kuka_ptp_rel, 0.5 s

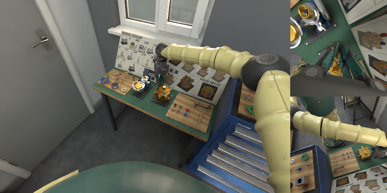R joints 96 -7 67 63 106 72 25, 800 279 839, 0 0 -100, 65 -76 0, 15. Torso joints 625. Camera 120 37 1472, 59 31 -74, 46 -89 0

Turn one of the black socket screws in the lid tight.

PTP_REL {A1 -0.53, A2 -0.19, A3 0.62, A4 0.27, A5 -0.70, A6 0.45, A7 -21.61}
GRIP(0.0)
SET_torso({t1 1.0})
